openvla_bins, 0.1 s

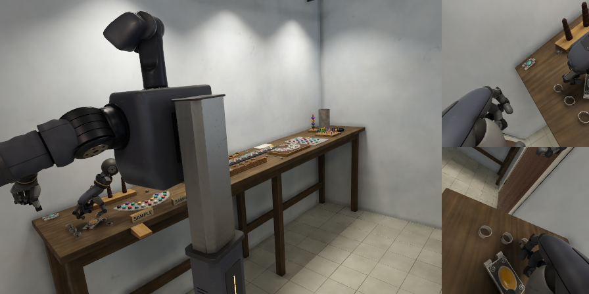R -526 291 1176, 9 97 22, -93 16 -33, 30, tips 16 16 107, 16 78 108, 7 43 74, -10 40 66, -22 39 59. L -632 215 990, 9 97 22, 68 10 -73, 29, tips 16 -17 107, 17 -77 108, 6 -44 74, -10 -40 66, -22 -39 59. Base. Camera 521, -9 -97 -22

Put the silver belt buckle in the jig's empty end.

128 128 128 129 146 132 80 128 128 128 128 128 128 128 128 128 128 128 128 128 128 128 128 128 128 128 128 128 75 128 128 128 128 128 128 128 128 128 128 128 128 128 128 128 128 128 128
